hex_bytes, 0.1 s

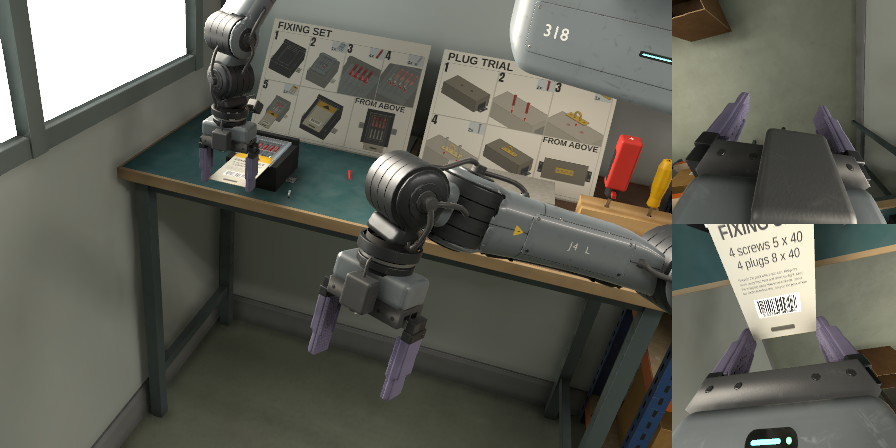R -159 587 1137, 0 100 -3, 96 -1 -29, 84. L 70 494 532, -16 96 -23, -77 3 64, 94. Base. Camera 659, 5 51 86, 100 -10 0

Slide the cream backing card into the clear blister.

800800800800800800000800800800800800800000800800800
